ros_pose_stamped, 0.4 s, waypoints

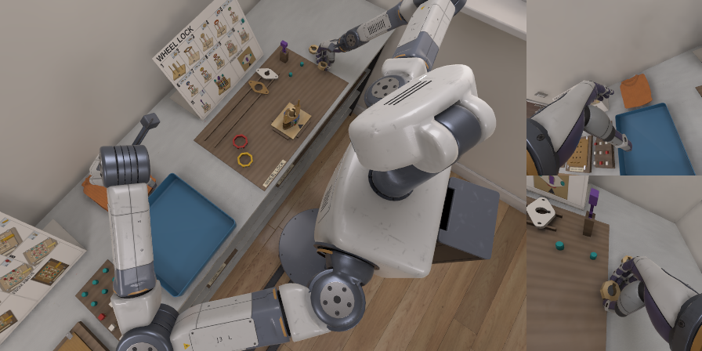R 300 -662 861, 5 19 -98, 80 -59 -8, 39, tips 15 18 125, 21 73 125, 4 73 126, -13 66 122, -27 69 109. L 586 145 1243, 0 0 -100, -100 0 0, 96, tips 15 12 123, 21 -106 124, 4 -106 125, -13 -107 122, -28 -104 102. Base. Camera 185 232 1880, 15 -30 -94, -93 -37 -3
right_pose: {position: {x: 0.2997, y: -0.6618, z: 0.8608}, orientation: {x: -0.890, y: -0.445, z: -0.066, w: 0.075}}
right_gripper: {position: 0.0392}
right_thumb: {thumb_x: 0.0151, thumb_y: 0.0185, thumb_z: 0.1245}
right_index: {index_x: 0.0207, index_y: 0.0726, index_z: 0.1254}
right_middle: {middle_x: 0.0043, middle_y: 0.0727, middle_z: 0.1256}
right_ring: {ring_x: -0.0127, ring_y: 0.0663, ring_z: 0.1217}
right_little: {little_x: -0.0274, little_y: 0.0686, little_z: 0.1095}
left_pose: {position: {x: 0.5861, y: 0.1446, z: 1.2428}, orientation: {x: 0.707, y: -0.707, z: 0.000, w: 0.000}}
left_gripper: {position: 0.0960}
left_thumb: {thumb_x: 0.0151, thumb_y: 0.0120, thumb_z: 0.1231}
left_index: {index_x: 0.0211, index_y: -0.1057, index_z: 0.1242}
left_middle: {middle_x: 0.0040, middle_y: -0.1062, middle_z: 0.1253}
left_ring: {ring_x: -0.0125, ring_y: -0.1069, ring_z: 0.1216}
left_little: {little_x: -0.0281, little_y: -0.1044, little_z: 0.1022}
base: {forward: 0.0000, left: 0.0000, turn_left: 0.000}

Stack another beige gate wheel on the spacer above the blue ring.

right_pose: {position: {x: 0.3046, y: -0.6204, z: 0.9051}, orientation: {x: -0.762, y: -0.642, z: -0.044, w: 0.078}}
right_gripper: {position: 0.0243}
right_thumb: {thumb_x: 0.0151, thumb_y: 0.0265, thumb_z: 0.1236}
right_index: {index_x: 0.0206, index_y: 0.0680, index_z: 0.1248}
right_middle: {middle_x: 0.0044, middle_y: 0.0692, middle_z: 0.1248}
right_ring: {ring_x: -0.0127, ring_y: 0.0666, ring_z: 0.1218}
right_little: {little_x: -0.0274, little_y: 0.0684, little_z: 0.1094}
